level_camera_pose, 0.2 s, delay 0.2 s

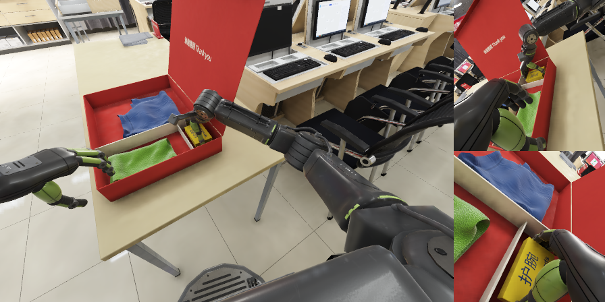R -122 477 505, -1 100 0, -52 -1 85, 96, tips 15 -13 122, 21 109 122, 4 109 124, -12 108 121, -28 103 103. L -277 324 187, 11 97 22, -46 25 -85, 59, tips 15 -10 125, 21 -84 126, 4 -84 125, -12 -85 121, -27 -87 109. Base. Head -16 49. Camera 520, 0 75 66, 100 0 0
R469619376499600500448499585096t500500500i500500500m500500500r500500500l500500500 L431581297511597522454525415059t500500500i500500500m500500500r500500500l500500500 B500500500 E500500

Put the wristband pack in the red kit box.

R469622376499600500448499585092t499505501i500496501m500499500r500496501 L431581297511597522454525415060r500499500l500499500
